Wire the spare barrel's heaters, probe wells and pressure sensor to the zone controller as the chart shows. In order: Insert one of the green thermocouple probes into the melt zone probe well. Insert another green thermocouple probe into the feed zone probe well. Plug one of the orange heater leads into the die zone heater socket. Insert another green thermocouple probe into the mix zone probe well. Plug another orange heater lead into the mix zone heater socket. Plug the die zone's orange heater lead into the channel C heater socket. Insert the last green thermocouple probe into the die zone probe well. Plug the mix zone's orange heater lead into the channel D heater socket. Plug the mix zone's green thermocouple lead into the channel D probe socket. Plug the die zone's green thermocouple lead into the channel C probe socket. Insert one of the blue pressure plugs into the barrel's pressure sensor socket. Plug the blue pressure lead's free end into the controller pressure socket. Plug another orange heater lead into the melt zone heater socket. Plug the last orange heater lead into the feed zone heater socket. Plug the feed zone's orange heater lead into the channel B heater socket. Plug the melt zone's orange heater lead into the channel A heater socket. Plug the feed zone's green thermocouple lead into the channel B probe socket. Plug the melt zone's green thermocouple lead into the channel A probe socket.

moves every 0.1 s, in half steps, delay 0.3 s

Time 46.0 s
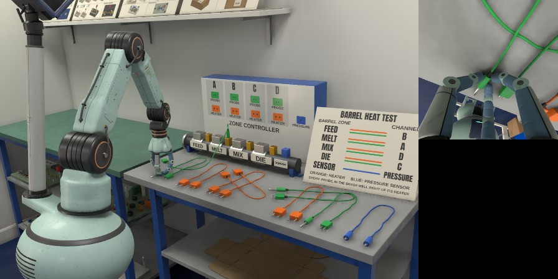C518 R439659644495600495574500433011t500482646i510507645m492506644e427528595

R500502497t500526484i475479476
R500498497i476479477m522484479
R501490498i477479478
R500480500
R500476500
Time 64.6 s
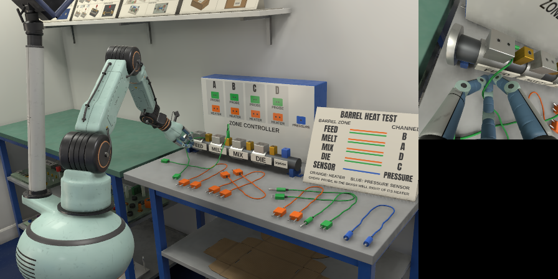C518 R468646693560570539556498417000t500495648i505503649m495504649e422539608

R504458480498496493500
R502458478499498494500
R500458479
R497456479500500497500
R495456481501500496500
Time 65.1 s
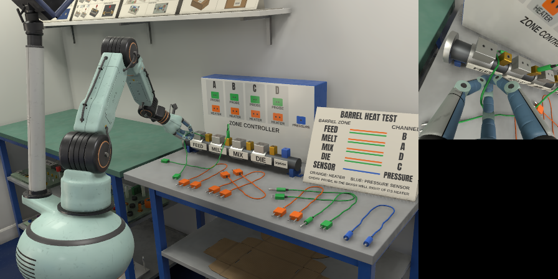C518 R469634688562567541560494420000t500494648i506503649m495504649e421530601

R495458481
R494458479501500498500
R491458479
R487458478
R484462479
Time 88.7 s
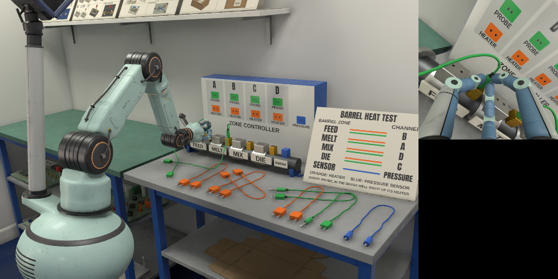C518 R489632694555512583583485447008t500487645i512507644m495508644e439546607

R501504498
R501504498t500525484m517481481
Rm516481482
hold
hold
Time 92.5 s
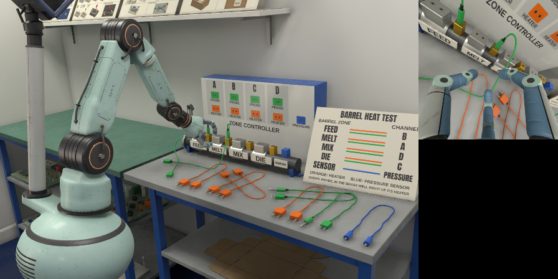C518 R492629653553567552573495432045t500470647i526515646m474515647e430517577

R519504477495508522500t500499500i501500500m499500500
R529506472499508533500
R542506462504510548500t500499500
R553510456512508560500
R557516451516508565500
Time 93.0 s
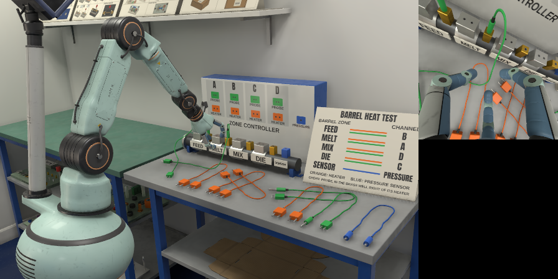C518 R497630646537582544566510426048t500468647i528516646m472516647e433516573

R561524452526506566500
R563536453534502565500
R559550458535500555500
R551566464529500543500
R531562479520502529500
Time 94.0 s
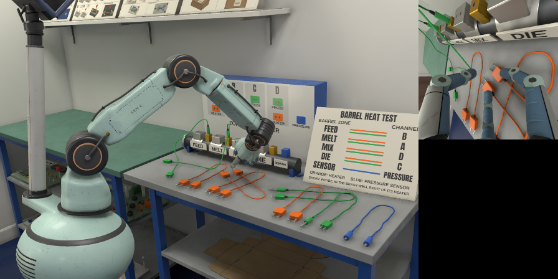C518 R519648628471564571523577440050t500467647i528516646m471516647e475548568

R498512506
R498524512500502500500
R498532514498502499500
R497532516500502497500
R495524512
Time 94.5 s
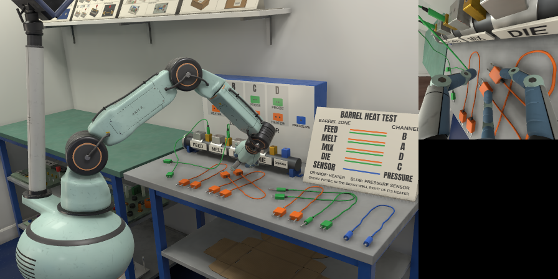C518 R519651630472564571523577440050t500467647i528516646m471516647e476550569

R498518506t500505500i496498500m505498500
R500512503
R499506502t500505500i496498500m505498500
R499504502t500505500i496498500m504497500
R500504500t500505500i496498500m504497500
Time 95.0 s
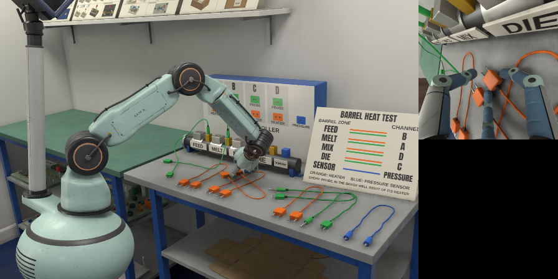C518 R519657632473565571523576440043t500471647i526515646m475515647e477553571

R500506500t500505500i496498500m504497500
Rt500505500i501500500m501500500
Rt500505500i501501500
R500502500t500505500
Rt500505500
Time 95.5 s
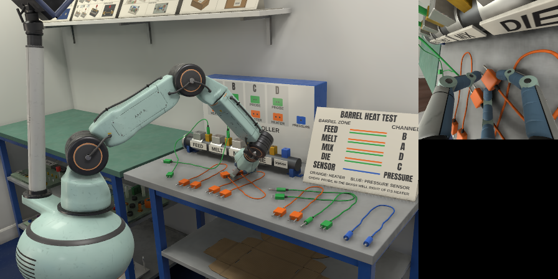C518 R518658632473565571523576440032t500479647i523512647m478511647e477554571

Rt500505500
Rt500505500
Rt500505500
Rt500505500
Rt500505500
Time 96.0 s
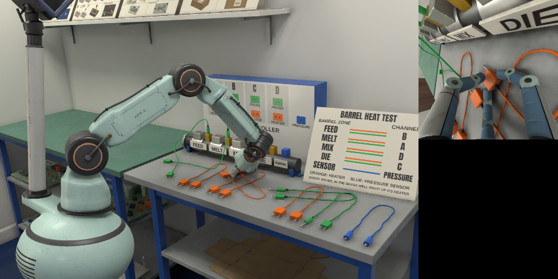C518 R518658632473565571523576440027t500486647i523512646m478511647e477554571

Rt500505500
Rt500505500
Rt500501499i498501500m503500499
R500504500t500505497i493497498m508497497
Rt500506496i491496497m510496496
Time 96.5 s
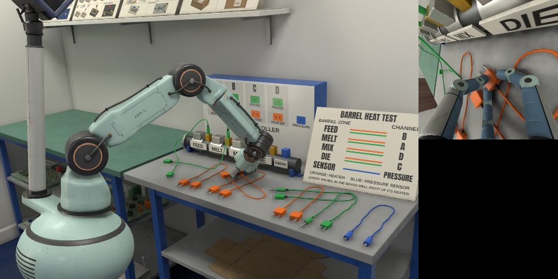C518 R518658632473565571523576440023t500493647i523512646m478511647e477554571

Rt500507497i491496497m510496497
Rt500507496i490496496m511495496
Rt500508496i489496496m511495496
R500498500t500509495i488495495m512494495
R500494500t500509495i487494495m513494494
R500488500
R500482500
R500476500
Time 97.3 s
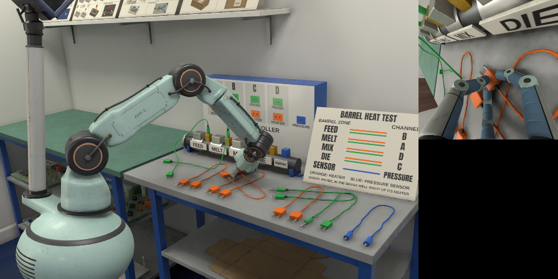C518 R518658632473565571523576440018t500496645i522511646m480510646e477554571

R500474500
R500484500
hold
hold
R503486500499496492500t500509495i484492493m517492492
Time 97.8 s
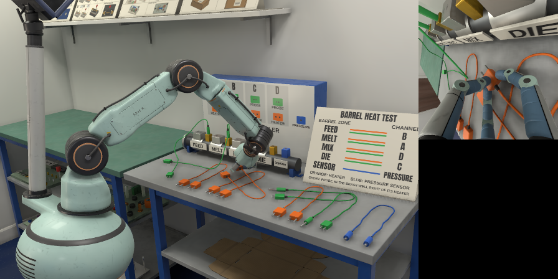C518 R518652632473565571523576440017t500497645i522511646m480510646e475550570

R506472499498490480500t500514492i478489489m523488488
R507460501498478465500t500514491i477488488m524488487
R512452502495466449500t500514491i476488487m524488486
R513452506493458442500t500514491i475487486m525487485
R513456506492454441500t500515490i474487485m526487484
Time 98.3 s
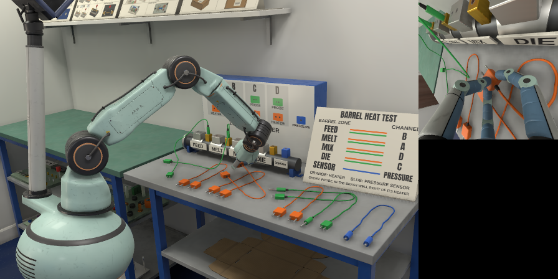C518 R519648632476568569534573441016t500498644i522511646m480510646e474547570

R515460507490452440500i473486485m527486484
R515464507489450439500t500516489i472486483m528486482
R515466510488450440500
R515468510488448443500t500517489i471485482m530485481
R517470511487448444500t500518488i470485481m531485480
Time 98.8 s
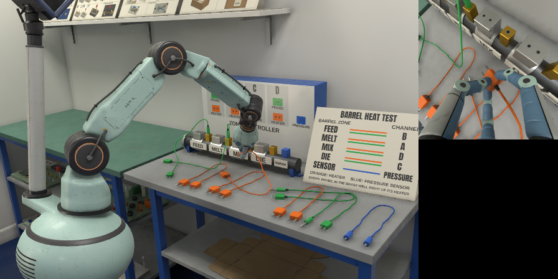C518 R524636633493583556590530467015t500499644i521510646m480509646e462534571

R519470511484448445500t500518487i469484480m532484479
R521470512484448445500t500518487i468484479m532484478
R521470515482446446500
R524472518481446448500
R530476523481448448500
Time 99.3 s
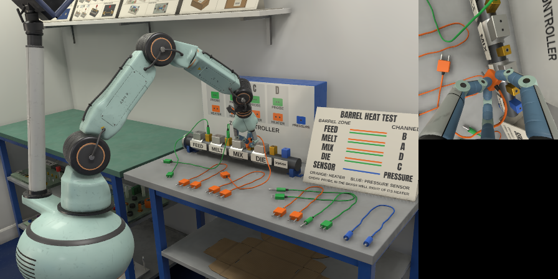C518 R529629636511588546598482510015t500499643i521510646m481509646e455529573

R537484528483454452500t500519486
R537494531484460460500
R531502526489476475500
R520506520497488487500
R509506511
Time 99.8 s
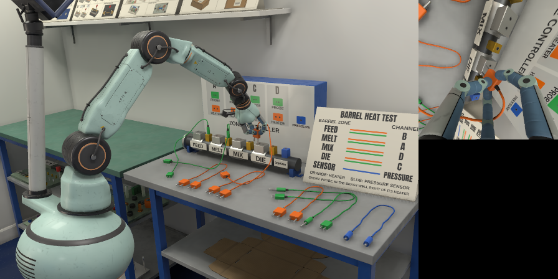C518 R539623642533585541560448560014t500500643i521511646m481509646e452529576

hold
hold
hold
hold
R500506500498502499500
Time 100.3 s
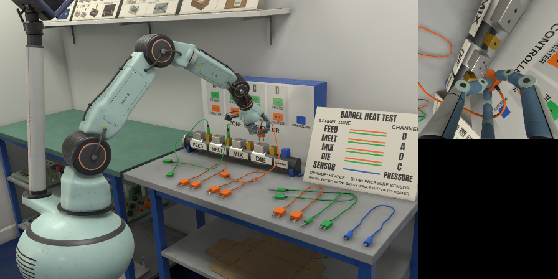C518 R542624645535584542554445564014t500500643i521511646m481509646e454531577

R500512503500504497500
R499516504
R499518502
R500518500
R500514500
hold
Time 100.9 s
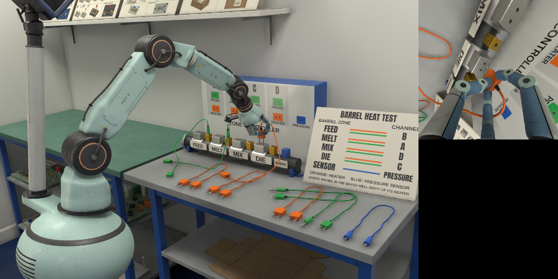C518 R542626646537583541555445563014t500500643i521511646m481509646e454532578

hold
hold
R502510501
R502516501
R502524501
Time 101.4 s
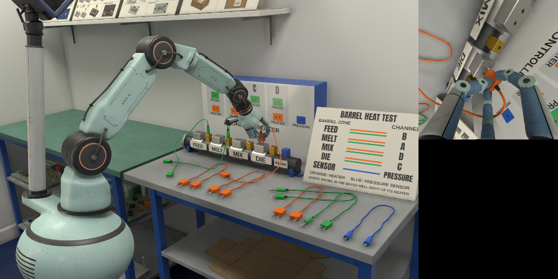C518 R541628646537583541555445563014t500500643i521511646m481510646e455532579

R503526503
R502524501
R503526503
R505522504
R505518504t500514490i469483480
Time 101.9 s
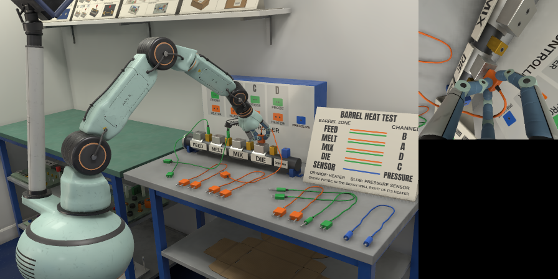C518 R542631646537583542554444563015t500501642i521512646m481510646e456533579

R505514504
R505508504
R505508504
hold
R505508504
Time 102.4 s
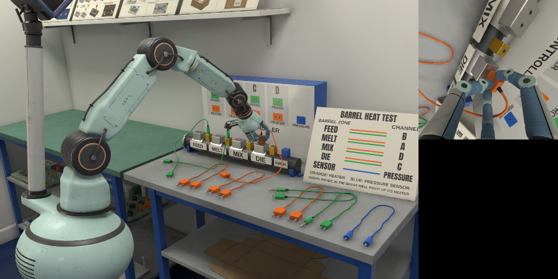C518 R541632645537583542554444563016t500503641i521511646m481509646e456533579

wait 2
R503504503
R503502503t500515489m532484479
Rt500504496i476488487m524489487
R503502503t500483503i493498497m506499497
R503502503t500471505i506506501m493507501
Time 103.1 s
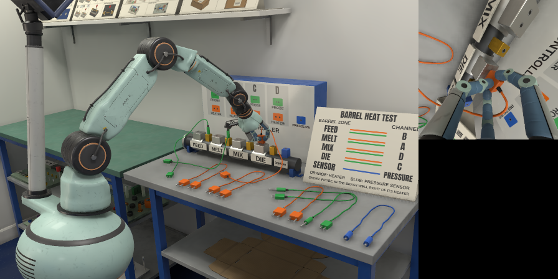C518 R541631645537583541555445563016t500503642i521510646m481509646e456533579

Rt500467504i507508501m491510501
Rt500479502i508508501m490510501
Ri504504501m494505501
Ri501501500m498501500
hold
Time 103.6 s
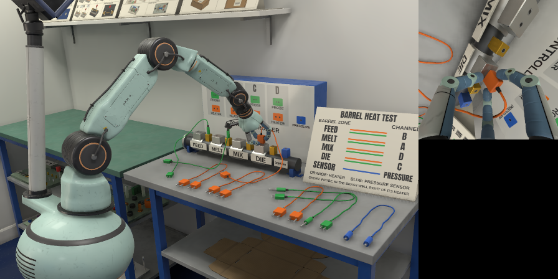C518 R542632646537583541555445563037t500476646i525514646m476513646e456533579

Ri499499500m501499500
Rt500501500
Rm501499500
hold
R500498500
R500492503503502497500
R501484506505502494500
R499478504509500492500
R500476503509500492500t500504500i496497500m504498500
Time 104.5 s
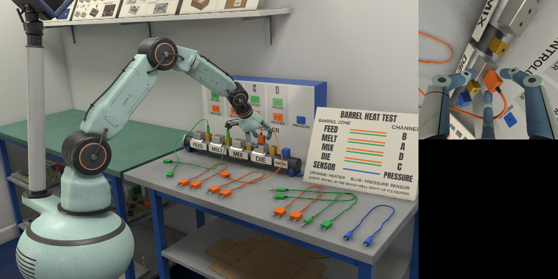C518 R542631646538583542555444562049t500468646i528516647m472516647e456533579

R502480504508502494500
R502484504507502495500t500504500i495497500m504498500
Rt500504500i495498500m504498500
R500496500501500498500t500504500i495498500m504498500
Rt500504500i495497500m504498500
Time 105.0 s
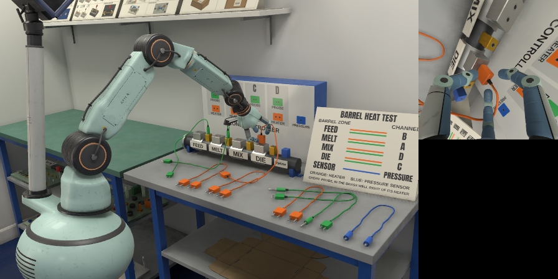C518 R542625647543577547552436557040t500472646i524514647m476514646e453530578

Rt500504500i495497500m504498500
Rt500504500i495497500m504498500
Rt500504500i495497500m504498500
Rt500504500i495497500m504498500
Rt500504500i495497500m504498500
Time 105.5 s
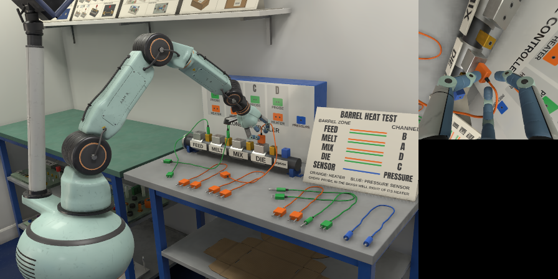C518 R542625647544576547551435557026t500478646i517510647m482510646e453530577

Rt500504500i495497500m504498500
Rt500504500i495497499m504498500
Rt500504500i495497499m504498500
Rt500504500i495497500m504498500
Rt500501500m505497500
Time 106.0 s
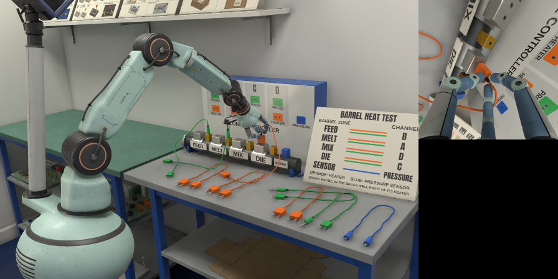C518 R542625647544576547551435557012t500484646i510506647m487507647e453530577

R500502500i499499500m501499500
R500508500t500507497i492495495m509495495
R500516500
R500522500
R502526501
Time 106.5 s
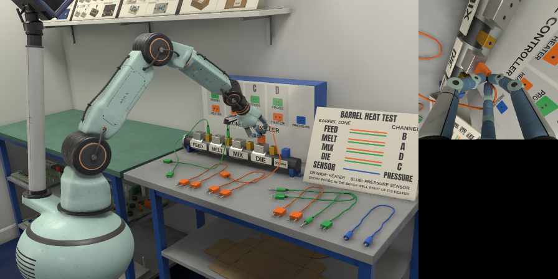C518 R542625647544576547551435557007t500486647i507504647m489506648e453530577

R502530501t500504499i491494495m510492495
R503528503t500504498i490493494m511492494
R503526503t500505498i489491493m512491493
Ri488490493m514491492
R503520503t500505497i487489492m515490491
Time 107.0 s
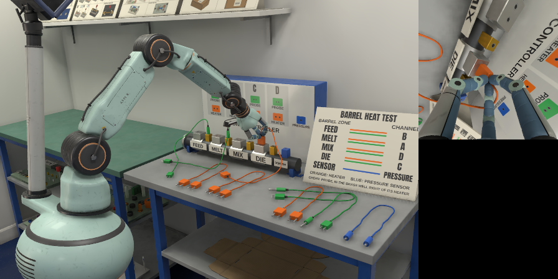C518 R542627647544576548551435556005t500492645i506507647m489508647e453531578

R503514503t500506497i486489491m516489490
R503506503i485488490
R504498501t500507496i484488489m518488489
R504498501t500508495i483488488m518489488
Rt500509495m518490488
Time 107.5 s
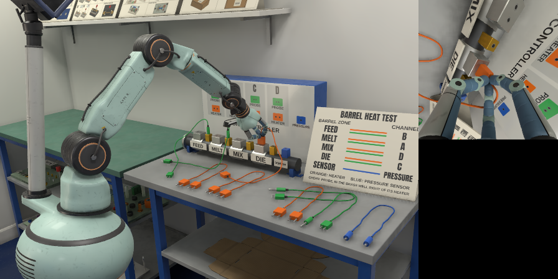C518 R542627647544576548551435557003t500493644i506506646m490507647e453530578

Rt500504498i488493493m512495493
Rt500501500i493496497m506499498
Rt500501500i493497497
Rt500494501i500501498m500503499
Rt500484502i512508500m489509501
Rt500481501i520513500m482514501
Rt500482501i520512501m481513501
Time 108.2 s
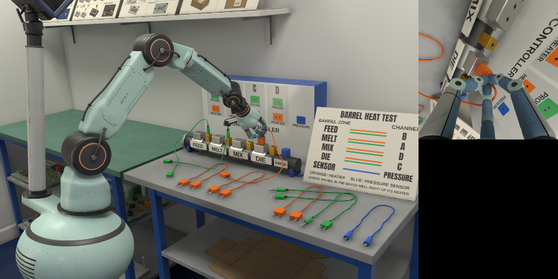C518 R542626647544576547551436557000t500492645i507503647m491502646e453530578

Rm484510500
Ri506503500m489507499
Rm492505500
Rm497502500
Rm500500501
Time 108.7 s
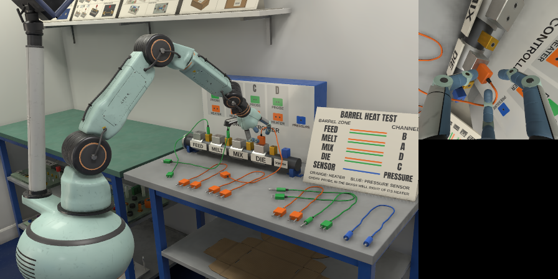C518 R542627647544576547551436557049t500468647i528516646m471517646e453530578

Rm501499501
Rm502499501
Rm503499500
Rm503499500
Rm502499500
Rm502499500
hold
R498498499
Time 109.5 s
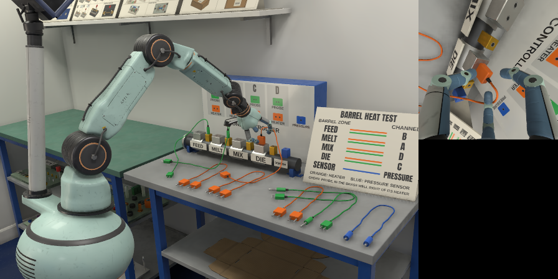C518 R542627647544576547551435557050t500468647i529516646m471517647e453530578

R495492496
R491484492
R481470482
R473458470i499500500
R469452453502506504500
R468456439504516514500t500501500m501499500
R475474430508530525500t500505499i495497499m505497499
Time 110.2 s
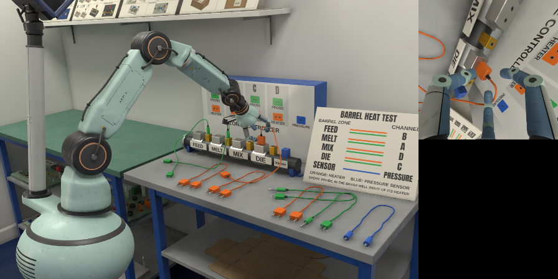C518 R540623645544576547551435557050t500468647i529516646m472517647e451527576

R489490426513544534500t500502500i498499500m502499500
R504502430515552541500t500505499i494496498m506496498
R513508435517558545500t500499500i501500500m499500500
R518512442515562544500t500503499i496498499m504498499
R521516447514564543500t500499500i502501501m499501501
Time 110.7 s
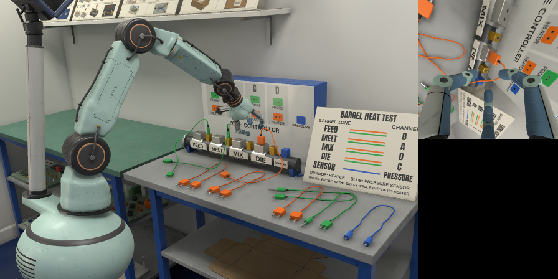C518 R533614627540581543575444535043t500471646i525515646m475515646e442518566

R521518453509564542500t500504499i496498499m504498499
R523518454508566540500t500501501i500500501m500500501
R524520455508566538500t500505499i493496498m507496498
R525522458506568536500t500501501i500500501m500500501
R525524461503570537500t500504499i495497498m506497498
